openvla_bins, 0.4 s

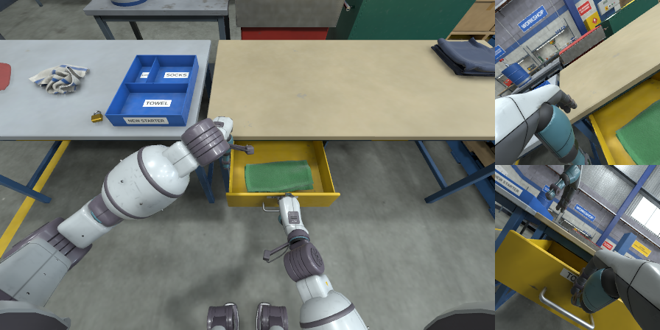R 134 153 769, 0 1 100, 1 -100 1, 0, tips 21 49 153, 30 64 155, 6 58 152. L -73 -65 695, 0 41 91, 0 91 -41, 119, tips 21 13 152, 30 -130 154, 6 -130 155. Base. Head 0 58. Camera 1439, 0 -53 -85

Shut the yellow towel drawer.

128 102 144 133 128 127 0 128 128 128 128 128 127 128 128 128 128 128 128 128 128 128 255 128 128 128 128 128 128 128 128 128 128 128 128 128 128
